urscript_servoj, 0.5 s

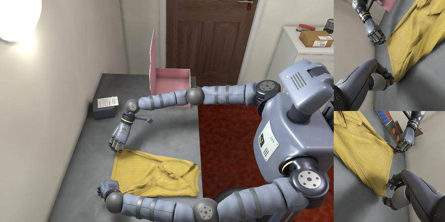R joints 72 20 -64 36 100 -58 -83, 747 -160 836, 32 0 -95, 19 98 7, 29, tips 15 25 124, 21 69 125, 4 68 125, -13 69 122, -27 71 110. L joints 75 12 -68 27 106 -56 -92, 761 108 841, 38 -3 -92, -9 99 -7, 0, tips 13 -45 124, 20 -54 127, 4 -49 125, -12 -47 122, -27 -49 109. Torso joints 634. Base. Camera 523 635 1879, -1 -71 -70, -100 0 1
servoj([1.2507, 0.3431, -1.1198, 0.6311, 1.7421, -1.0100, -1.4428]) # right
rq_move(179) # right
set_thumb([0.015, 0.025, 0.124]) # right
set_index([0.021, 0.069, 0.125]) # right
set_middle([0.004, 0.068, 0.125]) # right
set_ring([-0.013, 0.069, 0.122]) # right
set_little([-0.027, 0.071, 0.110]) # right
servoj([1.3045, 0.2030, -1.1938, 0.4657, 1.8530, -0.9818, -1.6051]) # left
rq_move(255) # left
set_thumb([0.013, -0.045, 0.124]) # left
set_index([0.020, -0.054, 0.127]) # left
set_middle([0.004, -0.049, 0.125]) # left
set_ring([-0.012, -0.047, 0.122]) # left
set_little([-0.027, -0.049, 0.109]) # left
set_torso([0.634])
set_base([0.000, 0.000, 0.0000])

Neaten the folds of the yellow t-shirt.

servoj([1.2629, 0.2637, -1.0909, 0.4433, 1.7758, -1.0696, -1.5436]) # right
rq_move(165) # right
set_thumb([0.015, 0.022, 0.124]) # right
set_index([0.021, 0.071, 0.125]) # right
set_middle([0.004, 0.071, 0.125]) # right
set_ring([-0.013, 0.071, 0.122]) # right
set_little([-0.027, 0.073, 0.109]) # right
servoj([1.3041, 0.2042, -1.1942, 0.4685, 1.8525, -0.9810, -1.6035]) # left
set_thumb([0.017, -0.063, 0.117]) # left
set_index([0.019, -0.039, 0.120]) # left
set_middle([0.005, -0.045, 0.122]) # left
set_little([-0.027, -0.050, 0.109]) # left
set_base([0.000, 0.000, 0.0001])
